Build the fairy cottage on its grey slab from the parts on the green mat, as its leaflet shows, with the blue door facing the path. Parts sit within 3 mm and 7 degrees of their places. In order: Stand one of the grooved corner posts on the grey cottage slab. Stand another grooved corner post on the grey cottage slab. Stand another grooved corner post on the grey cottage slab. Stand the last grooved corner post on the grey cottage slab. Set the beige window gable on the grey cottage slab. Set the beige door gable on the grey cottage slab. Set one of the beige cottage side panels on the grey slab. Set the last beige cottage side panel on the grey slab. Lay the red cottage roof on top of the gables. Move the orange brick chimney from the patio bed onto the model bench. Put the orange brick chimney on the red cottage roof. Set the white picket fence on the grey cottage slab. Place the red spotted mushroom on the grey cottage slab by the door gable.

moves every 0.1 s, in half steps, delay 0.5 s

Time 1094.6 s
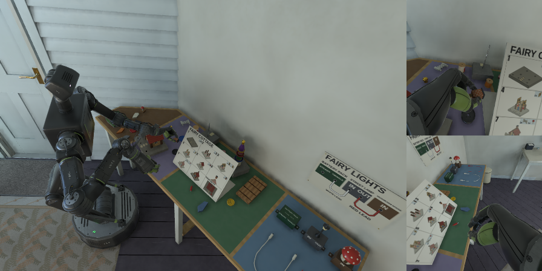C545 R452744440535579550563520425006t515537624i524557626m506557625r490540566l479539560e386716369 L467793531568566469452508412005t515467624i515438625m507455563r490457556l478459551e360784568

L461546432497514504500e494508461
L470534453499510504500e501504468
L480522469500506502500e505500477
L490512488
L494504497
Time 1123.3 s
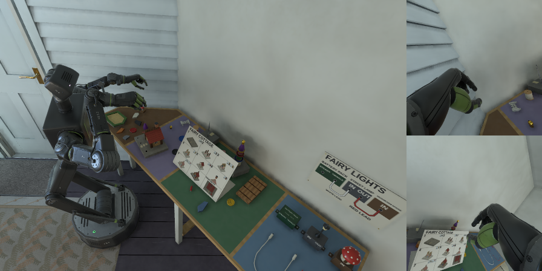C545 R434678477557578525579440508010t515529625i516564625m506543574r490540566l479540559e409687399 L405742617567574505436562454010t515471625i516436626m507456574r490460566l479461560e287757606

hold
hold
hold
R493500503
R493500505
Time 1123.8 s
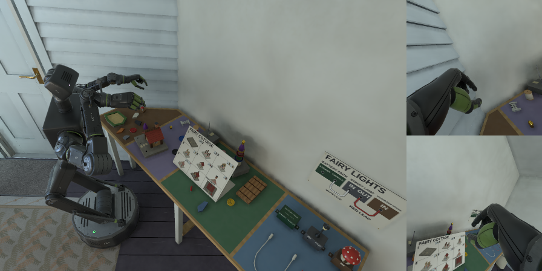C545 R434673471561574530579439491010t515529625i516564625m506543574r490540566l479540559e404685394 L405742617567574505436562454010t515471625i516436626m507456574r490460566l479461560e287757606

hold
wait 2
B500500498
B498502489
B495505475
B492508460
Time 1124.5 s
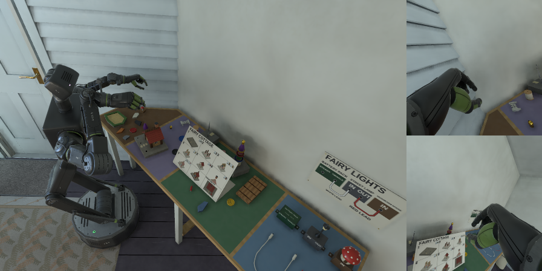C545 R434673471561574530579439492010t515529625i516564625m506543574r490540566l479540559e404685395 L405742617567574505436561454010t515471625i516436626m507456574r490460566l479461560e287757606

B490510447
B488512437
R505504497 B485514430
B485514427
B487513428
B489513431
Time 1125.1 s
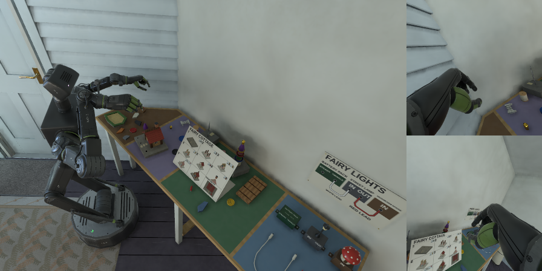C545 R431673465562574525578439486010t515529625i516564625m506543574r490540566l479540559e396684391 L412742613567574501433562459010t515471625i516436626m507456574r490460566l479461560e293757610

B489512437
B490511446
B492508458
B495505472
B498502487
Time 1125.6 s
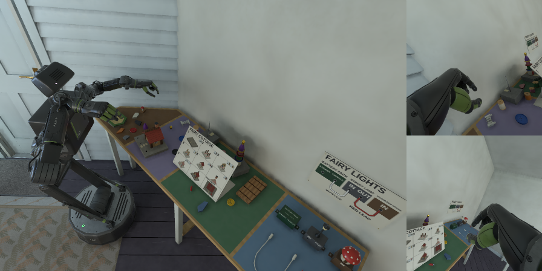C545 R412673445567574509572439467010t515529625i516564625m506543574r490540566l479540559e359686380 L431742593565574484425562477010t515471625i516436626m507456574r490460566l479461560e318756620

hold
hold
hold
hold
hold
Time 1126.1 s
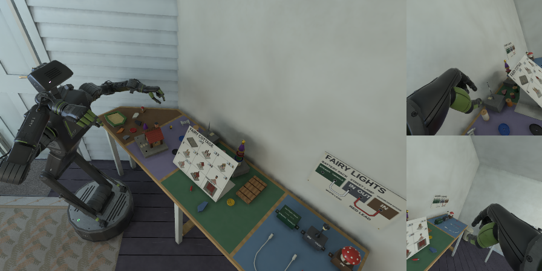C545 R396672434567574496565439455010t515529625i516564625m506543574r490540566l479540559e333686379 L442742576561574472422561491010t515471625i516436626m507456574r490460566l479461560e336756623

hold
hold
hold
R498504498 L498504498
R498516498e500512500 L498514500e502512500
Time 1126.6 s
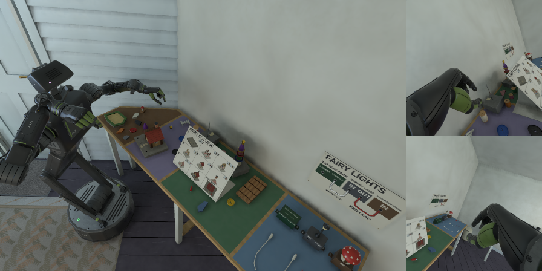C545 R397673433567574496565439454010t515529625i516564625m506543574r490540566l479540559e332686379 L443742575561574472422561491010t515471625i516436626m507456574r490460566l479461560e336756623

R498532500e500530500 L498530500e502528500
R496546499e500542500 L498546500e500542500
R496554499e500546498 L498554500e498546498
R498548498e500544498 L498548500e498544500
R498544498e500540500 L498542498e502540500
R498538498e500538502 L498538498e504538503
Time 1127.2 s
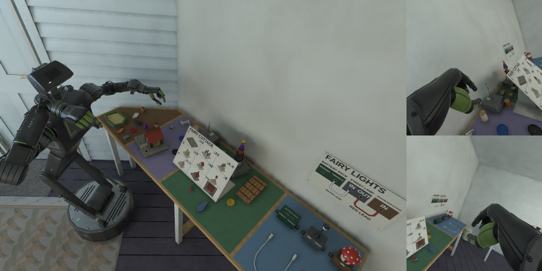C545 R397674433567574496564439454010t515529625i516564625m506543574r490540566l479540559e332687379 L443743575561574472422561492010t515471625i516436626m507456574r490460566l479461560e336757623

R498528498e501532504 L498528498e507532505
hold
R498504500
hold
hold
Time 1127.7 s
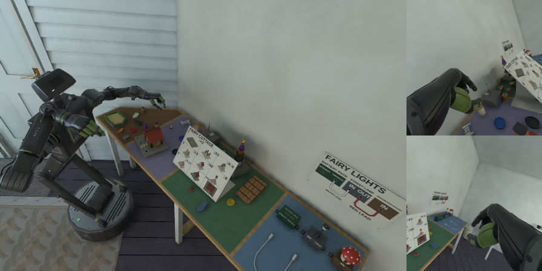C545 R396686433567574496564439454010t515529625i516564625m506543574r490540566l479540559e332699379 L443756575561574472422561491010t515471625i516436626m507456574r490460566l479461560e336769622

hold
L507512507499496504500t500505500i500495500
L516526514497490508500
L529542526494482513500t500516500i500484500
L541558538491476521500t500503500i499497500
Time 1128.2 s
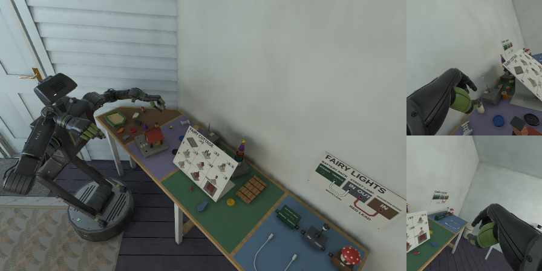C545 R396690434567574496564439454010t515529625i516564625m506543574r490540566l479540559e332703379 L443759575561574472422562491010t515471625i516436626m507456574r490460566l479461560e336773623

R500502498 L555570550486476526500t500512499i499488499
L564580560484478530500t500502499i500498499
L565584566481484532500t500514500i500486500
L565584568479490531500t500518500i500482500
L561582569478496527500
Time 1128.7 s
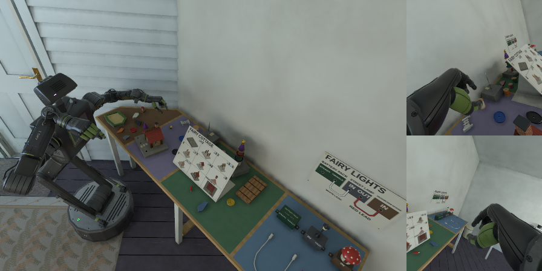C545 R396690433567574496564439454010t515529625i516564625m506543574r490540566l479540559e332703379 L446764578559577474419557484020t515478625i516428626m507456574r490460566l479461560e338774623

L558578571478500525500
L552572572481502521500
L546566573482504516500
L538558560484506512500
L530548545489506508500
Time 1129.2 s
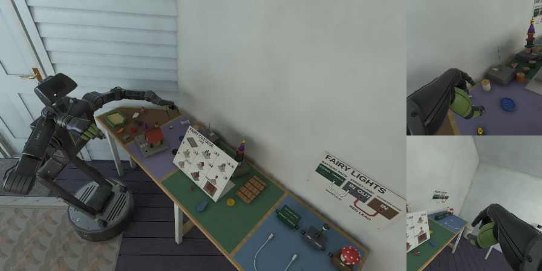C545 R397690433567574496564439454010t515529625i516564625m506543574r490540566l479540559e332703379 L462786594540586470411528463046t515494625i515411626m507456574r490460566l479461560e350767624

L518532529493506505500
L510520516495504503500
L503508507
hold
hold
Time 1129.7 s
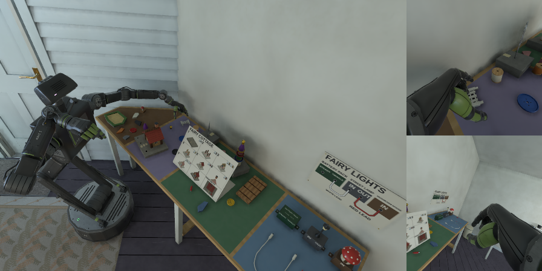C545 R397690434567574496565439454010t515529625i516564625m506543574r490540566l479540559e332703379 L474805613523585453407504463059t515503624i515403625m507456574r490460566l479461560e365766619

hold
hold
hold
hold
hold
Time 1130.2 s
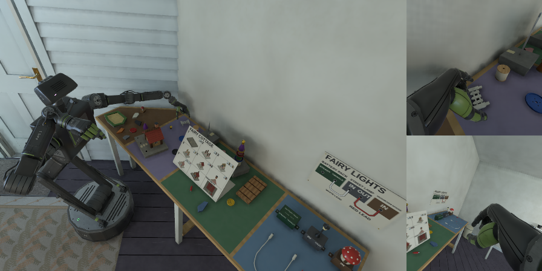C545 R397690433567574496565439454010t515529625i516564625m506543574r490540566l479540559e332703379 L477810617518584449406499466059t515503624i515403625m507456574r490460566l479461560e372769614

hold
L499500496
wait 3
L500506500
L504514503500498500500
L507526505
L507534507500498498500
L505538505
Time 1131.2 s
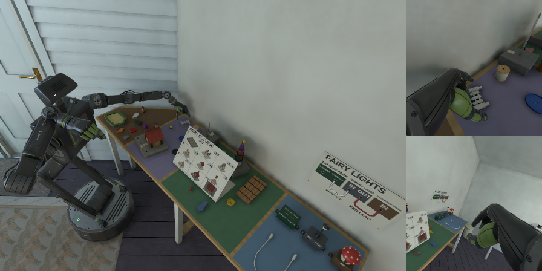C545 R397690433567574496565439454010t515529625i516564625m506543574r490540566l479540559e332703379 L477810617519584449406500465059t515503624i515403625m507456574r490460566l479461560e372769614

L504534503
L500526500
L498516500
L498508500
hold
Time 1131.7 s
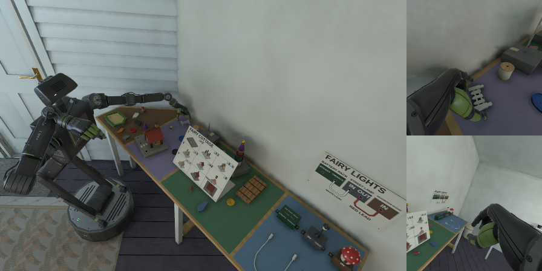C545 R397690433567574496565439454010t515529625i516564625m506543574r490540566l479540559e332703379 L479816618520584449407500464059t515503624i515403625m507456574r490460566l479461560e375770611

hold
hold
L498502500
L498504500498500502500
L498506498
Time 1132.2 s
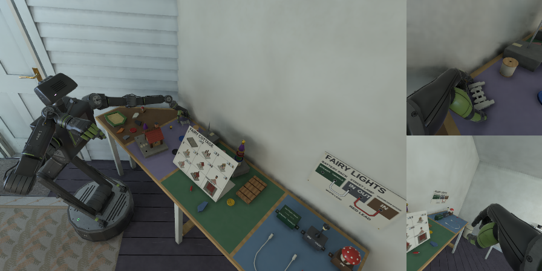C545 R397690433567574496565439454010t515529625i516564625m506543574r490540566l479540559e332703379 L480821618520584449407500464059t515503624i515403625m507456574r490460566l479461560e377772609

L498508498500500500500
L500508500
L498506500
L498500498
hold
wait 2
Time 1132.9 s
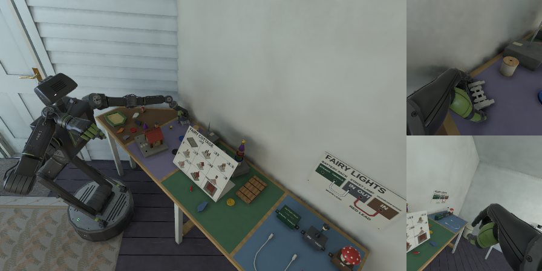C545 R397690433567574496565439454010t515529625i516564625m506543574r490540566l479540559e332703379 L480822618519584449407499464059t515503624i515403625m507456574r490460566l479461560e378773608

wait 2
Lt499494501i500505500
Lt500494500
Li500505500
Lt499496500i500505500
Lt499495500i500505500
Lt499494500i500505500
Li500505500
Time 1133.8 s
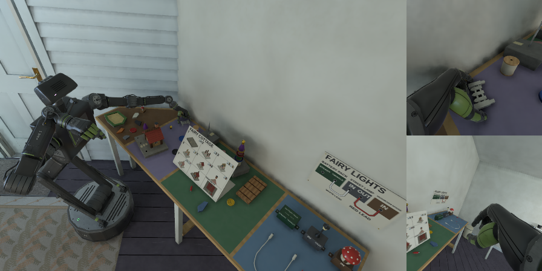C545 R397690433567574496565439454010t515529625i516564625m506543574r490540566l479540559e332703379 L480822618519584449407499464058t515503624i515404625m507456574r490460566l479461560e378773608

Lt500499500i500501500
Lt499491500i500509500m500500499r500500499l500500499
Lt500483500i501517500m500500497r500500497l500500497
Lt500476499i501523499
Lm500500497r500500497l501500497
Lt501476498i502523498m500500497r500500497l501499497
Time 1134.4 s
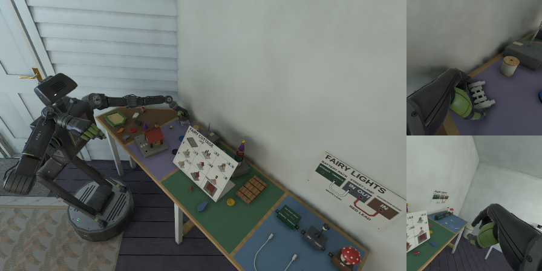C545 R397690433567574496565439454010t515529625i516564625m506543574r490540566l479540559e332703379 L480822618519584449407499464047t516496624i515411625m507456574r490460566l479461560e378773608

Lm500500497r500500497
Lm500500497r500500497l500500498
L498500498m500500497r500500497l500500498
L498496498
L499488496m500500497r500499498l500499498
L495472489505506497500
L491458478511512495500
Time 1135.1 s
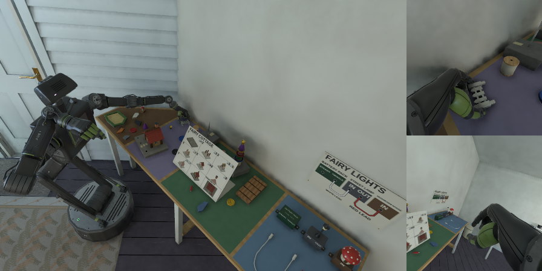C545 R397690433567574496565439454010t515529625i516564625m506543574r490540566l479540559e332703379 L480822618519584449407499464045t516494625i516413626m507456569r491460561l479460555e378773608

L487444464518520490500m500499498r499499499l500499499
L483436447524530487500
L479430434530536486500
L476428426533540485500r500499499
L475428424533542485500
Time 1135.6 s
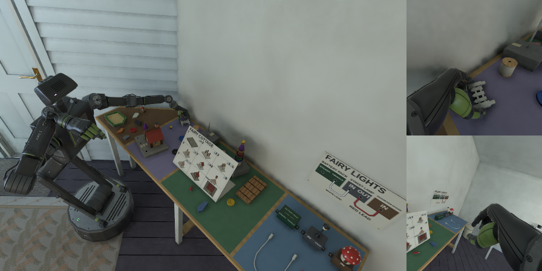C545 R397690433567574496565439454010t515529625i516564625m506543574r490540566l479540559e332703379 L479819617519584449406500466044t516494624i516413626m507456565r491460558l479459552e376772609

L475428424533544485500
L475426424535544485500
L474428426535542485500
L474428426533542485500
L475430424533544485500
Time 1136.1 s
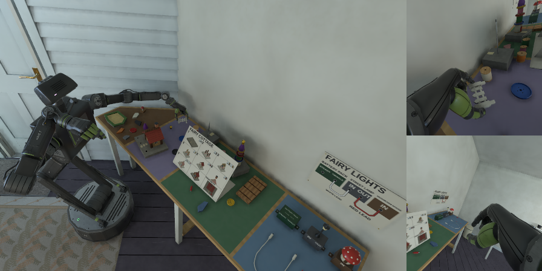C545 R397690433567574496565439454010t515529625i516564625m506543574r490540566l479540559e332703379 L475803604517592466401516495045t516494624i516413626m507455563r490459557l478458551e368767617

L474430426533544483500
L472430425533542483500
L472430427535542485500
L474432428533542485500
L475438434530538486500
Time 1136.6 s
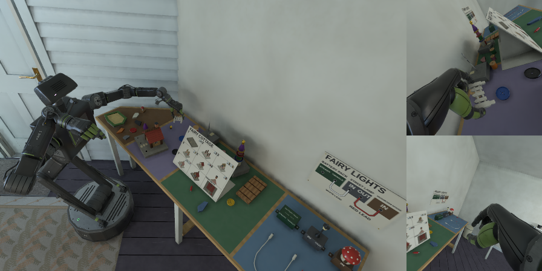C545 R397690433567574496565439454010t515529625i516564625m506543574r490540566l479540559e332703379 L469783584522597489411524539045t516494624i516413626m507455563r490458556l478458551e368760621

L478448444526532488500
L484462459518522490500
L490476474511514495500
L494490489504508499500
hold
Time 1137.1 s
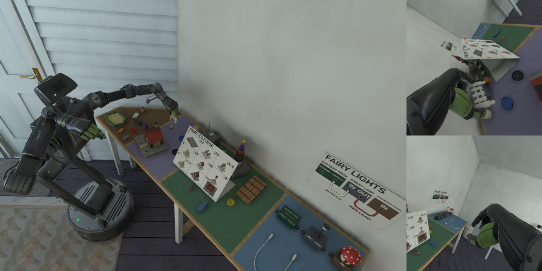C545 R397690433567574496564439454010t515529625i516564625m506543574r490540566l479540559e332703379 L464764565536593508438517577045t516494624i516413626m507455563r490458556l478458551e376757617

hold
hold
hold
hold
L498502500
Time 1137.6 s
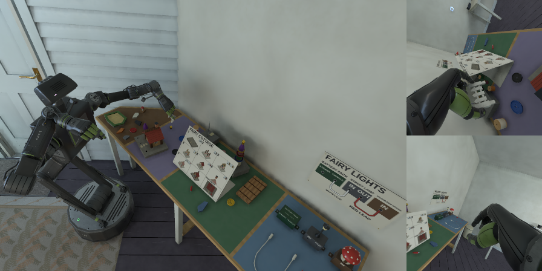C545 R397690433567574496565439454010t515529625i516564625m506543574r490540566l479540559e332703379 L461755556545588515455507589045t516494624i516413626m507455563r490458556l478458551e384755612

hold
Lt502477498i500523498r500499499
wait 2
B497499503
B490497513
B479494528
B468491543
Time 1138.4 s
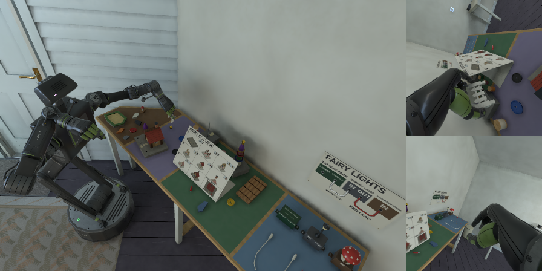C545 R397690433567574496565439454010t515529625i516564625m506543574r490540566l479540559e332703379 L461755556545588514456508589045t516494625i515413626m507455563r490458556l478458551e384755612

B459487555
B452484564
Lt500477498i503523498 B448483570
L501502494 B446482573
B446482573
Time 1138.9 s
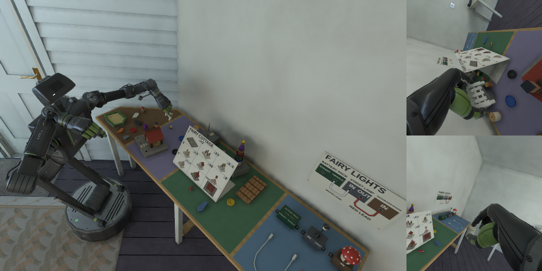C545 R395690438567574500567439458010t515529625i516564625m506543574r490540566l479540559e333703380 L452755564543589517451508587045t517494625i514413625m507455563r490457556l478458551e374755615

B448483570
B453485563
B460487553
B469490542
B480493528
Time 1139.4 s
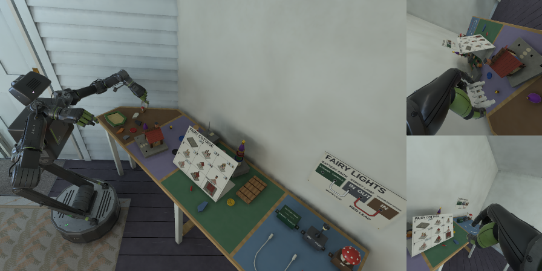C545 R379690458565574516575439476010t515529625i516564625m506543574r490540566l479540559e335703386 L403755594538588527431508572045t516494625i515413626m507455563r490457556l478458551e319755624

B490497513
hold
Lt499477498
hold
hold
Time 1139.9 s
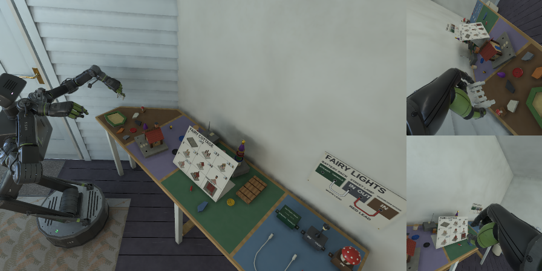C545 R363690469561574529578439491010t515529625i516564625m506543574r490540566l479540559e335703391 L360754608532588534418508556045t516494625i515413626m507455563r490457556l478458551e268755620

hold
hold
hold
hold
Lt502477498
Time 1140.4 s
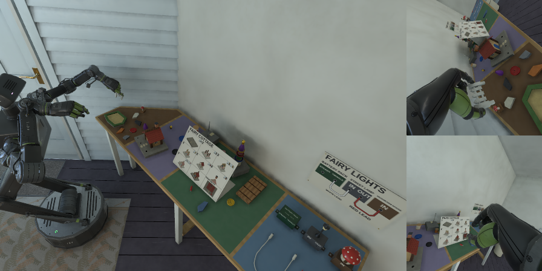C545 R364690471560574530579439493010t515529625i516564625m506543574r490540566l479540559e335703392 L358755609531588535417508555045t514494624i515413626m507455563r490457556l478458551e263755619

hold
L501506490502502498500
L507514483
L517528468505506497500
L527540453507510495500
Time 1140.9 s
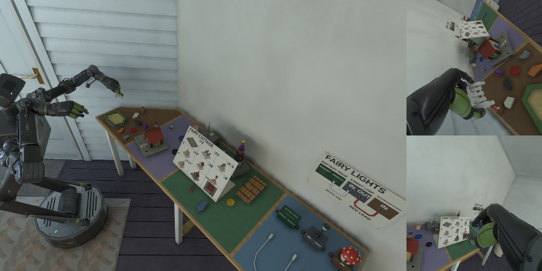C545 R364690471560574530579439493010t515529625i516564625m506543574r490540566l479540559e335703392 L358755609531588535417508555045t514494624i515413626m507455563r490457556l478458551e263755619

L537552437511512494500
L543562427511514492500
L546568422513516492500
L548568422513516492500
L548566420514516490500
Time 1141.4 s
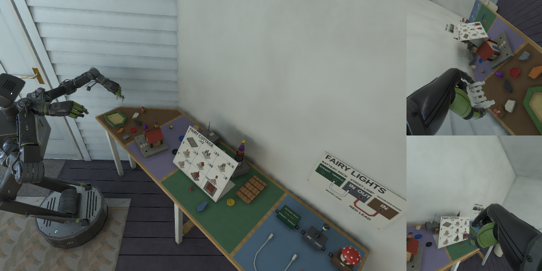C545 R364690471560574530579439493010t515529625i516564625m506543574r490540566l479540559e335703392 L361759604534587536419508558045t515494624i515413626m507455563r490457556l478458551e264757618

L548568422512516490500
L546568422512516490500
L546568422514516490500
L546568422513516492500
L547568424513516492500
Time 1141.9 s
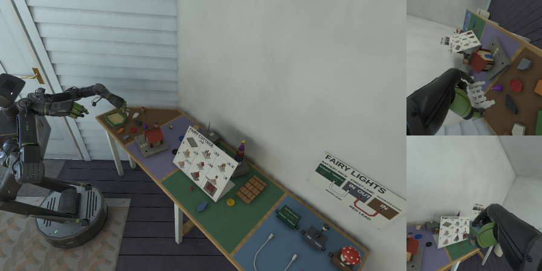C545 R364690470560574530579439492010t515529625i516564625m506543574r490540566l479540559e335703392 L374776585545580540428506569045t515494624i515413626m507455563r490457556l478458551e273767612

L542560433511514492500
L535552442509512493500
L524538459507508495500
L514526474505506497500
L506514487
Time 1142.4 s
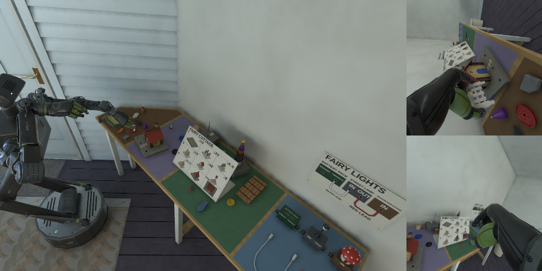C545 R364690470560574530579439492010t515529625i516564625m506543574r490540566l479540559e335703392 L388794564557571542440502580045t515494624i515413626m507455563r490457556l478458551e283779600

Lt503477498
hold
hold
hold
L498500502500500498500
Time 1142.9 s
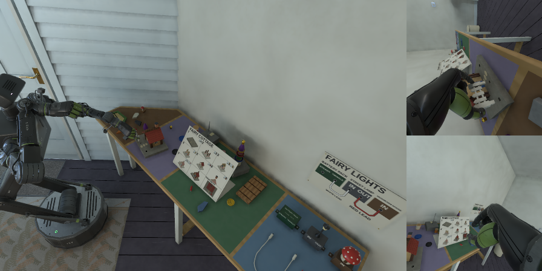C545 R364690470560574530579439492010t515529625i516564625m506543574r490540566l479540559e335703392 L395804552564565541447498584045t515494624i515413626m507455563r490457556l478458551e290785591

hold
hold
hold
Lt500477498
hold
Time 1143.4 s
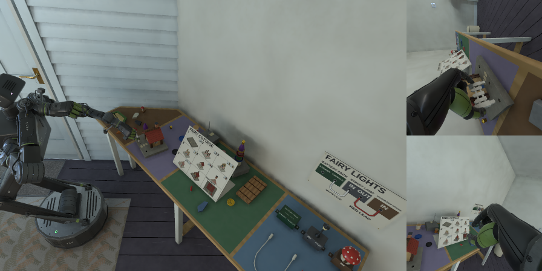C545 R364690470560574530579439492010t515529625i516564625m506543574r490540566l479540559e335703392 L396804552564565541447499585045t516494625i515413626m507455563r490457556l478458551e290785590

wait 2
L500504502
L502510502
L504516503
L503520505
L503518505
L502512502500502500500
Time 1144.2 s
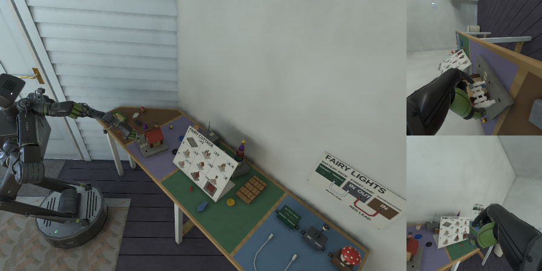C545 R364690470560574530579439492010t515529625i516564625m506543574r490540566l479540559e335703392 L396804552564565541447499585045t516494624i515413626m507455563r490457556l478458551e289785590

L500506500
L500502502
hold
hold
hold
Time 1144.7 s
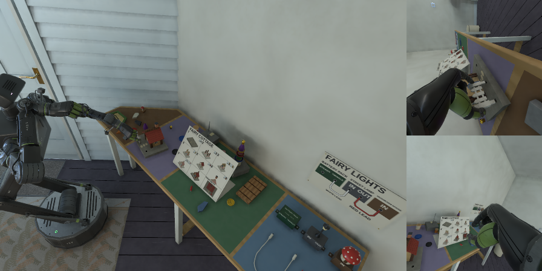C545 R364690470560574530579439492010t515529625i516564625m506543574r490540566l479540559e335703392 L397808553564565541447499585045t516494624i515413626m507455563r490457556l478458551e289786590

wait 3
L498500500502498500500
L500502500
L502502500
L504504501
L504504501
L502504500t499477498
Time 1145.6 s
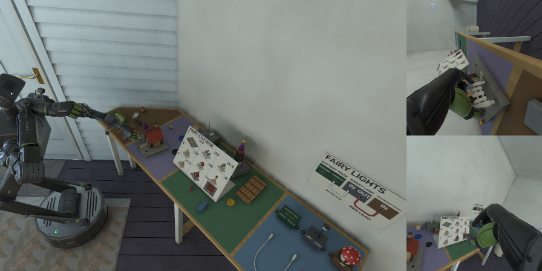C545 R364690470560574530579439492010t515529625i516564625m506543574r490540566l479540559e335703392 L397809553564565541447499585045t516494624i515413626m507455563r490457556l478458551e289786590

L502502500
L500504500
L496506499500500498500
L494510499503500494500
L492512499505500493500
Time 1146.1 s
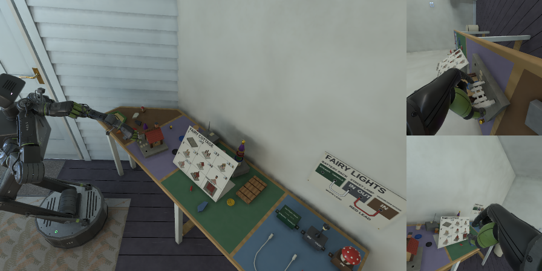C545 R364690470560574530579439492010t515529625i516564625m506543574r490540566l479540559e335703392 L398809553564564542447498585045t516494624i515413626m507455563r490457556l478458551e290786589

L498500500500500502500t503477498
hold
hold
hold
hold
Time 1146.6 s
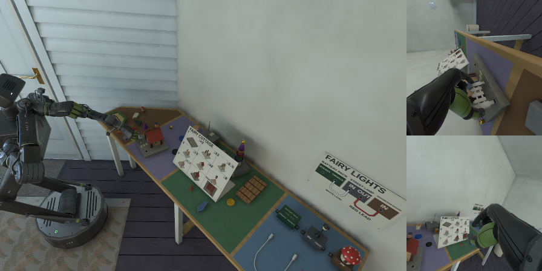C545 R364690470560574530579439492010t515529625i516564625m506543574r490540566l479540559e335703392 L398810553565563542447498585045t514494624i514413625m507455563r490457556l478458551e289787589

hold
hold
L498504500501500496500
L496508499503500492500
L494510499503500492500
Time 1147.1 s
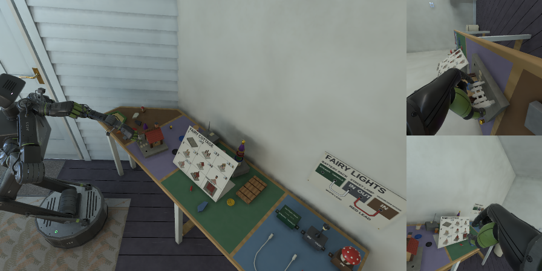C545 R364690470560574530579439492010t515529625i516564625m506543574r490540566l479540559e335703392 L398810553565564542447498585045t515494624i515413626m507455563r490457556l478458551e290786589

L494510499503498492500
L496510499503498490500
L496510499503500492500
L496508499503500494500
L498508500
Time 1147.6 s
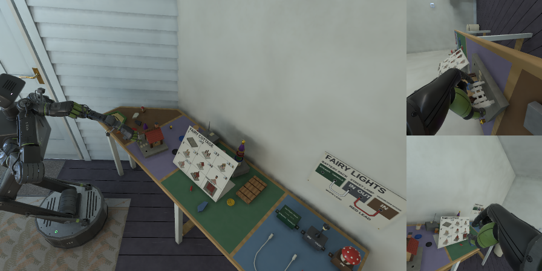C545 R364690470560574530579439492010t515529625i516564625m506543574r490540566l479540559e335703392 L398810553566561543447499585045t515494624i515413626m507455563r490457556l478458551e289787588

L498510500
L498508500
L498506502
hold
hold
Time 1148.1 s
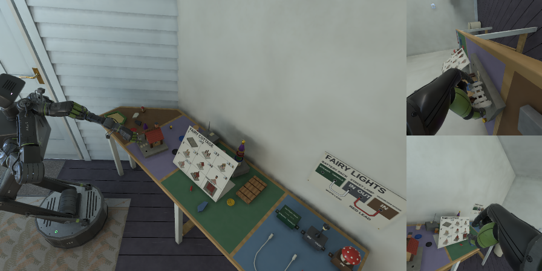C545 R364690470560574530579439492010t515529625i516564625m506543574r490540566l479540559e335703392 L398812553570556545446500584045t515494624i515413626m507455563r490457556l478458551e286791587

R508512501502498500500 Lt501488500i501512500
R520526499504494503500 Lt501500500i500501500
R537546497507492505500 Lt500502500i500498500
R551566497509490505500 Li500499500
R561586497508488503500 Lt500503500i500498500
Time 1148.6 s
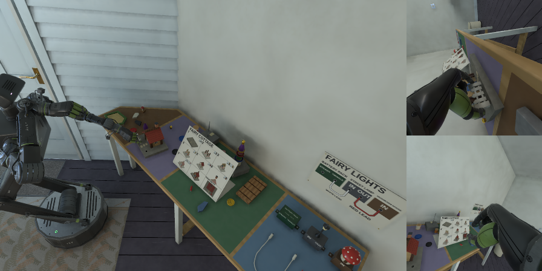C545 R364690470560574530579439492010t515529625i516564625m506543574r490540566l479540559e335703392 L398813552570555545446500584045t514494624i515413625m507455563r490457556l478458551e286791587

R563600497506488501500 Lt500506500i500494500m500500502r500501501l500501501
R559610496502490500500e475566460 Li500493500m500501506r500503503l501503503
R555614498498492500500e476554468 L496496497i501496500m500502507r500502506l500502505
R551614499496492497500e479546477 L492488497t501501500m500501507r500501504
R548616501494492497500 L488478498500498500500t501500500i501501500m500500506r500500507l500500506
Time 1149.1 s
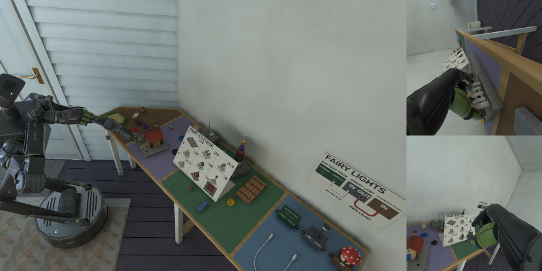C545 R373702470555574538581442495010t515529625i516564625m506543574r490540566l479540559e335713386 L398814553570556545446500584049t514496624i514410625m507455563r490457556l478458551e286791587

R544618500490492499500 L483466506498494502500t501493501i500506501r500500505l501500504
R542620500488490498500 L481458519498490502500t500495500i500505500
R540618500488490498500 L482454544498482502500t500496500
R538618500488490498500 L482458568496474501500t500493499i500507499
R536620501486488500500 L485464591496466501500t500490500i500511500
